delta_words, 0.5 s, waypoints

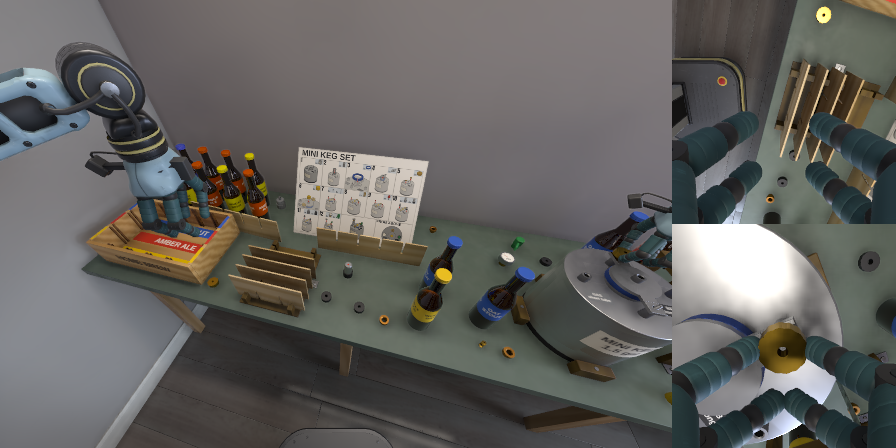R 649 414 313, 0 100 0, 63 0 78, 23, tips 19 -20 131, 19 19 130, -19 7 127, -19 -7 126. L -264 297 303, 0 100 0, 0 0 100, 30, tips 18 23 131, 19 -23 131, -19 -23 131, -19 23 131. Base. Head 0 45. Camera 1369, 0 71 70, 100 0 0

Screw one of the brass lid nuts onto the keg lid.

R left 17 up 1 near 7 cw 60 close 15t500511497i500485495m500498499r500502499 L right 0 tipaway 0 open 1t500500500i500500500m500500500r500501500 B500500500
